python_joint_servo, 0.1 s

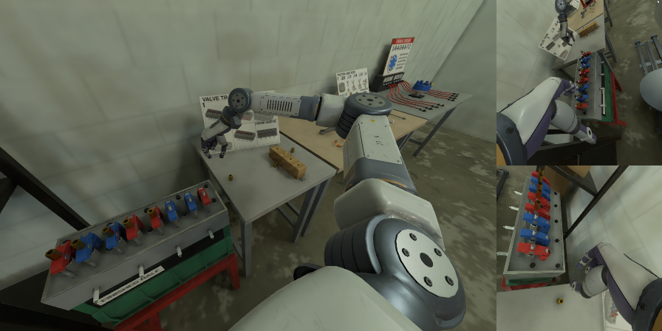R joints 107 63 -105 96 113 -55 -24, 571 -276 177, 0 1 -100, 62 78 0, 16, tips 14 25 124, 15 68 125, 7 44 74, -10 40 66, -21 39 59. L joints 66 63 -20 112 113 -103 -17, 409 285 320, 1 0 -100, -34 94 0, 96, tips 15 12 123, 21 -106 124, 4 -106 125, -13 -107 122, -28 -104 102. Torso joints 622. Base. Head -40 40. Camera 115 -54 544, 59 -49 -64, -64 -77 0
right.servo_j([1.872, 1.099, -1.828, 1.668, 1.965, -0.967, -0.426])
right.gripper.move(0.016)
right.move_thumb(0.014, 0.025, 0.124)
right.move_index(0.015, 0.068, 0.125)
right.move_middle(0.007, 0.044, 0.074)
right.move_ring(-0.010, 0.040, 0.066)
right.move_little(-0.021, 0.039, 0.059)
left.servo_j([1.148, 1.099, -0.354, 1.947, 1.970, -1.798, -0.291])
left.gripper.move(0.096)
left.move_thumb(0.015, 0.012, 0.123)
left.move_index(0.021, -0.106, 0.124)
left.move_middle(0.004, -0.106, 0.125)
left.move_ring(-0.013, -0.107, 0.122)
left.move_little(-0.028, -0.104, 0.102)
torso.move(0.622)
base.move(0.000, 0.000, 0.000)
head.move(-0.695, 0.701)

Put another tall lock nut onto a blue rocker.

right.servo_j([1.817, 1.090, -1.772, 1.541, 2.093, -1.075, -0.724])
right.move_middle(0.007, 0.043, 0.073)
right.move_ring(-0.010, 0.040, 0.065)
right.move_little(-0.022, 0.039, 0.059)
